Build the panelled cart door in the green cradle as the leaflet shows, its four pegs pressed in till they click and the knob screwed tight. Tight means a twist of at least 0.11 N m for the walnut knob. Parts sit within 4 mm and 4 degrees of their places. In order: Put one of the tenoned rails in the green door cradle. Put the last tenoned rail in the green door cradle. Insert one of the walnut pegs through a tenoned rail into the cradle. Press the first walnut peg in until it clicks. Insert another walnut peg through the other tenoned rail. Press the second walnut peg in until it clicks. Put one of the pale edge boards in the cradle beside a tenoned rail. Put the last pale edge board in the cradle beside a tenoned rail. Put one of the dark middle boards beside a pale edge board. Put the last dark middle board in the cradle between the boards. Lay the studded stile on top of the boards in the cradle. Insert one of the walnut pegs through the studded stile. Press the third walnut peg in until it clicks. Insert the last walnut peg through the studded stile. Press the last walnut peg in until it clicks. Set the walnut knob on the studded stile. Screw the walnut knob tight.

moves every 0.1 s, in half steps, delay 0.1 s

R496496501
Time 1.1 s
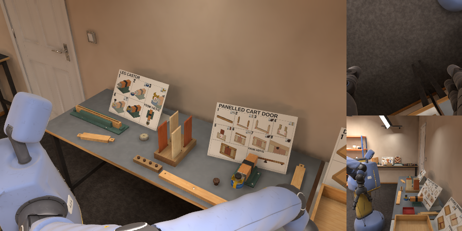C533 R580730367501600500462500592152t500408677i515590678m485590678e482613318

R496494501
R498490501e506498500
R498484501e506492500
R498476501e506484500
R496470501e506480500
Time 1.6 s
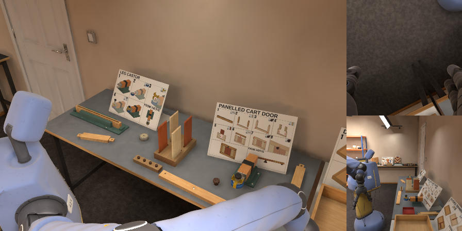C533 R580728367501600500462500592152t500408677i515590678m485590678e482611318

R496464501e506472500
R496458501e506466500
R499452502e507462502
R499446502e505460503
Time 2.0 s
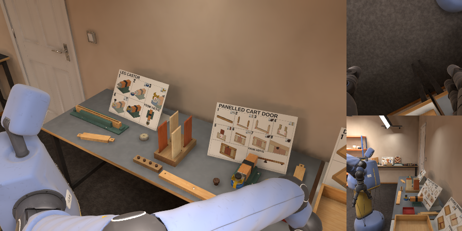C533 R580720367501600500462500592152t500408677i515590678m485590678e482602318

R496444501e503458503
R496448501e503460503
R496454501e507464502
R498456501e509464502
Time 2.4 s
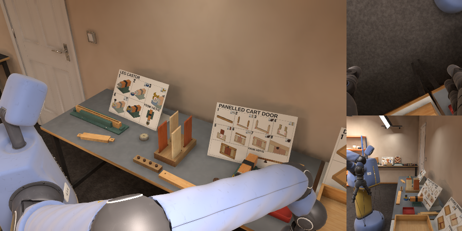C533 R580711367501600500462500592152t500408677i515590678m485590678e482595318

R498454501e507462502
R497456503e506464500
R497454503e506464500
R496454501e507462502
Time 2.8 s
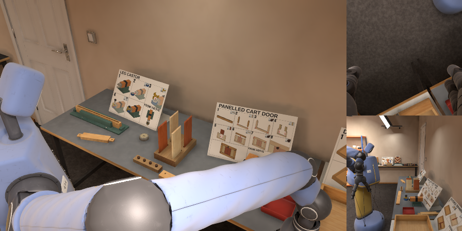C533 R580702367501600500462500592152t500408677i515590678m485590678e482586318

R496454501e506462500
R496454501e506464500
R498454501e507464502
R498456501e507464502
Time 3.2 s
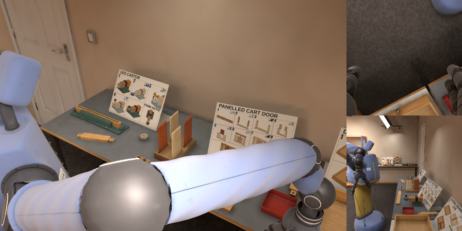C533 R580691367501600500462500592152t500408677i515590678m485590678e482575318

R497458503e506464500
R496454501e506464500
R496452501e506464500
R496454501e506464500
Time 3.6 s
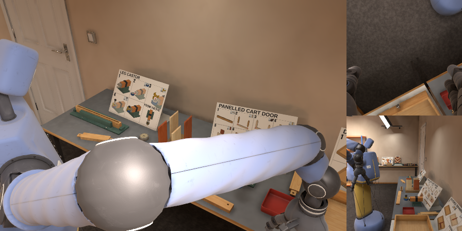C533 R580684367501600500462500592152t500408677i515590678m485590678e482568318

R497456503e507464502
R496458501e507464502
R496456501e507464502
R496456501e508466500
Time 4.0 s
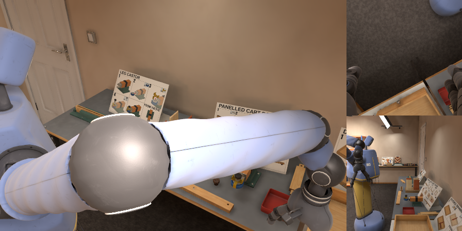C533 R580675367501600500462500592152t500408677i515590678m485590678e482559318

R497454503e507464502
R498456501e507464502
R496456501e507466502
R496458501e508466500
